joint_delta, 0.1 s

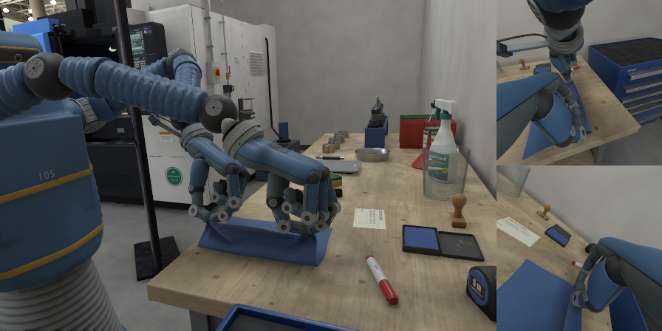R joints 113 -22 -13 43 -4 -27 25, 1014 -68 56, 17 -11 -98, 99 -2 17, 0, tips 30 62 176, 34 84 179, 11 72 101, -19 69 90. L joints 116 19 55 93 -109 -32 101, 785 -64 55, 1 -45 -89, -100 1 -2, 0, tips 29 -61 177, 33 -85 179, 11 -72 102, -18 -69 90. Torso joints 187. Camera 1174 -692 368, -40 88 -24, 91 40 -7

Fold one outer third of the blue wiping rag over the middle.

R464464467461417472583500t501506498i502493496m500499500r500499500 L443570523521421566549501t501492497i501507497m500501500r500500500 T501
